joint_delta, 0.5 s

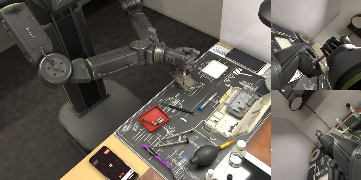R joints 50 10 -90 85 131 50 12, 548 158 162, 40 92 0, 92 -40 4, 0, tips 46 84 65, 19 39 47, 4 38 45, -11 35 39, -24 36 54. L joints -3 14 -28 99 99 28 2, 534 105 87, 79 -62 0, -62 -79 0, 11, tips 15 -22 90, 15 -56 92, 5 -36 62, -8 -33 56, -18 -33 50. Torso joints 704. Base. Camera 937 -415 763, -53 39 -75, 69 72 -11

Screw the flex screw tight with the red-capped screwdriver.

R499500500499497500503500t501500501i500502499m500502499r500501499l500500499 L500500500500500500500493t500495500i500505500m500500500l500500500 B500500500
